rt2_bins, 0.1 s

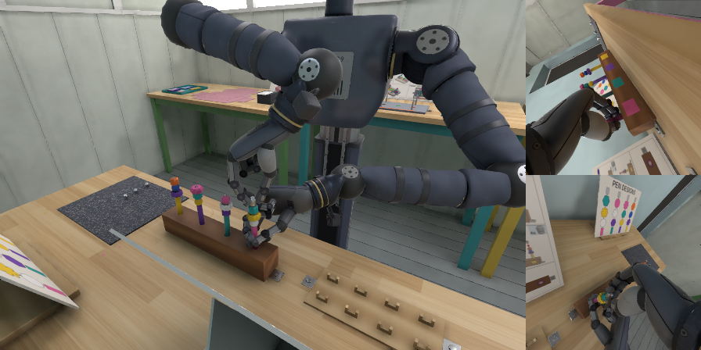R 523 -7 151, 5 5 -100, 37 -93 -3, 3, tips 14 37 124, 23 57 125, 6 53 125, -10 41 58, -21 40 52. L 533 -4 65, 96 -11 -26, 12 99 0, 0, tips 14 -40 123, 24 -54 126, 6 -50 124, -10 -43 56, -22 -42 51. Base. Camera 885 204 407, -79 -42 -46, -45 89 -3

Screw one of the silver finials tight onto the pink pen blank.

0 128 128 129 131 130 88 255 128 128 128 128 128 128 128 128 128 128 128 128 128 128 128 128 128 128 128 128 128 255 128 128 128 128 128 128 128 128 128 128 128 128 128 128 128 128 128 128
